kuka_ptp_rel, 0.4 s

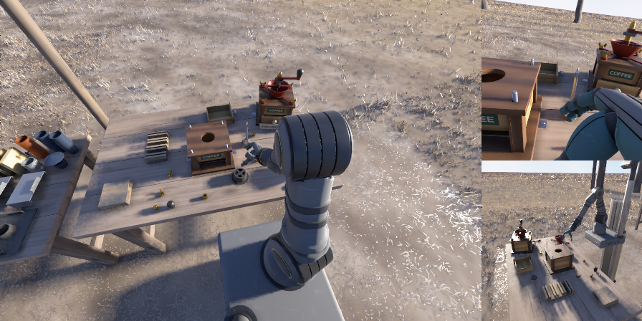R joints -19 15 -28 143 -44 -35 80, 455 36 924, 24 56 -79, 93 -38 2, 76, tips 13 -5 104, 18 84 106, 3 84 105. Torso joints 564. Base. Head -11 54. Camera 10 144 1526, 57 -12 -81, -20 -98 0

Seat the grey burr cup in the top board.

PTP_REL {A1 13.96, A2 24.77, A3 1.21, A4 -10.54, A5 -12.60, A6 -30.73, A7 -0.10}
GRIP(75.5)
